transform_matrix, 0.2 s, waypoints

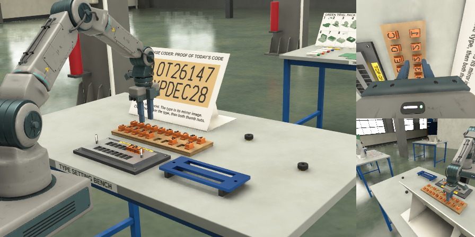R 675 46 62, -1 -1 -100, 98 -20 0, 33. Base. Camera -609 -857 535, 82 49 -29, 50 -86 -5
matrix: 0.200 0.980 -0.005 0.675 0.980 -0.200 -0.005 0.046 -0.006 -0.004 -1.000 0.062; gripper: 0.033
base: 0.000 0.000 0.000

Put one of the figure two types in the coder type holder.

matrix: 0.211 0.978 0.001 0.679 0.978 -0.211 -0.009 0.047 -0.008 0.003 -1.000 0.054
